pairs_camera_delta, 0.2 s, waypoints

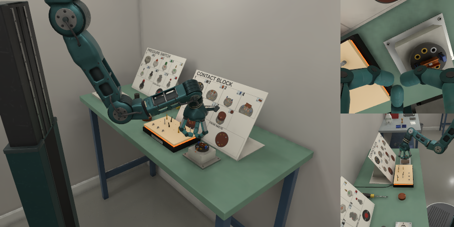R 102 97 1118, 1 90 43, -32 41 -85, 11, tips 0 -14 136, 12 7 135, -12 7 135. Base. Camera 650, -1 -90 -43

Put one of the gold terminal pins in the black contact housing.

position x=-30 y=-19 z=+42 rotation rx=+0.0 ry=-2.7 rz=-1.3 grip=+1 thumb thumb_x=+0 thumb_y=-1 thumb_z=+2 index index_x=+1 index_y=+0 index_z=+2 middle middle_x=-1 middle_y=+1 middle_z=+2 | base forward=+0 left=+0 turn_left=+0.0
